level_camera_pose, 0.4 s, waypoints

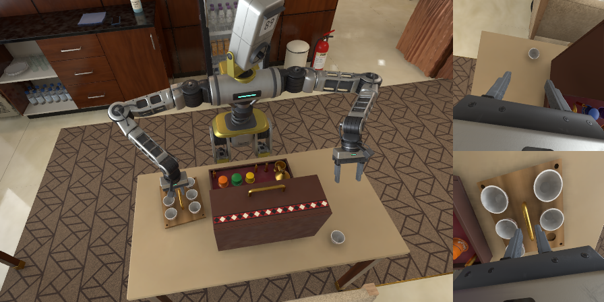R -264 1020 608, 0 100 0, -96 0 -27, 26. L 420 846 550, 4 87 -48, -100 0 -7, 70. Base. Camera 1105, -4 77 64, 100 5 0
R434755402500600500404500473026 L605712387504587452400500493070 B500500500

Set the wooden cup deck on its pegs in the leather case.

R434766402
